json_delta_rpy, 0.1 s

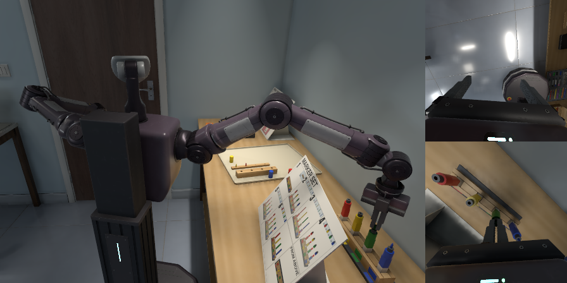R -45 -805 149, -1 -1 -100, -53 -85 1, 5. L 404 381 3, 0 0 -100, 0 -100 0, 110. Base. Camera -757 -399 706, 90 14 -41, 17 -99 2

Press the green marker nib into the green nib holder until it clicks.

{"right": {"position": {"x": 0.0, "y": 0.5, "z": -1.8}, "grip": 0.00}}
